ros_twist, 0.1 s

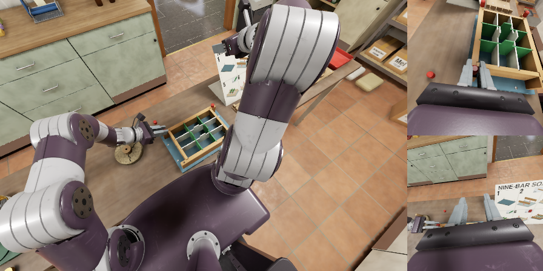R 436 -408 393, 82 7 -57, 9 -100 0, 40. L 427 -97 87, 1 -83 -56, -100 0 -1, 16. Base. Camera -5 -37 775, 39 -26 -88, -56 -83 0

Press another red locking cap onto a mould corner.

right_twist: {linear: {x: 0.000, y: 0.000, z: 0.000}, angular: {x: 0.00, y: 0.00, z: 0.00}}
right_gripper: {position: 0.040}
left_twist: {linear: {x: 0.000, y: 0.000, z: 0.000}, angular: {x: 0.02, y: -0.02, z: -0.01}}
left_gripper: {position: 0.028}
cmd_vel: {linear: {x: 0.000, y: 0.000}, angular: {z: 0.00}}
